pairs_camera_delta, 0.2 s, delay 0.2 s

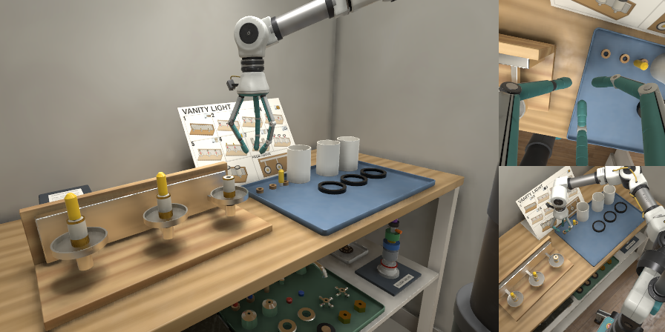R 15 -49 837, 3 95 30, 95 -12 30, 35, tips 0 -24 199, 20 12 199, -20 12 199. Base. Camera 369, -3 -95 -30

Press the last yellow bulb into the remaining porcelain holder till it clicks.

position x=+69 y=+10 z=+101 rotation rx=-0.1 ry=-2.8 rz=-1.0 grip=-1 thumb thumb_x=+0 thumb_y=+0 thumb_z=+0 index index_x=+0 index_y=+0 index_z=+0 middle middle_x=+1 middle_y=+0 middle_z=+0 | base forward=+0 left=+0 turn_left=+0.0
